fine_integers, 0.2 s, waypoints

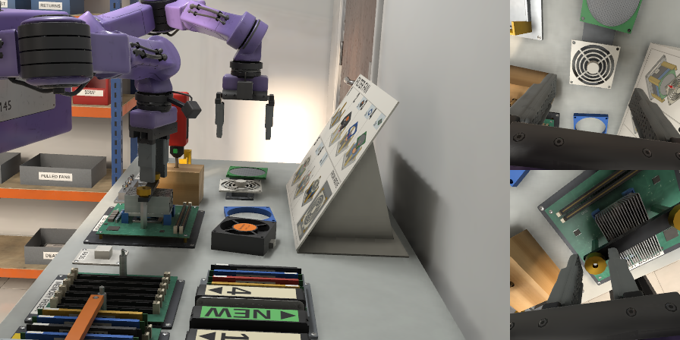R 352 72 90, 0 0 -100, -10 -99 0, 35. L 454 315 135, 0 -1 -100, 97 25 0, 94. Base. Camera 869 -1080 415, -26 94 -24, 96 28 4
35179,7248,8979,31347,-1576,-47,3471,45428,31455,13466,19147,24811,-66,9387,0,0,0

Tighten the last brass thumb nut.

35173,7187,8927,29042,11843,-28,3471,45434,31397,13505,19046,24905,22,9387,0,0,-11
